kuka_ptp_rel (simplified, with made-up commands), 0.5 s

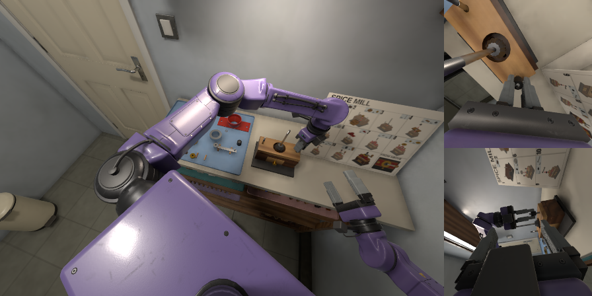R joints 102 71 39 124 96 -41 -93, 490 -147 179, 67 74 0, 0 0 -100, 94. L joints 97 7 71 63 -48 -93 -31, 577 5 127, -1 0 -100, 93 -37 -1, 19. Torso joints 810. Base. Head 40 58. Camera 103 44 662, 41 34 -85, 64 -77 0

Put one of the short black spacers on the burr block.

R: PTP_REL {A1 -0.51, A2 -0.40, A3 0.01, A4 -0.40, A5 0.11, A6 -0.60, A7 0.12}
L: PTP_REL {A1 -1.94, A2 0.42, A3 1.31, A4 0.34, A5 -2.86, A6 0.37, A7 0.42}
L: GRIP(0.0)
SET_torso({t1 2.9})
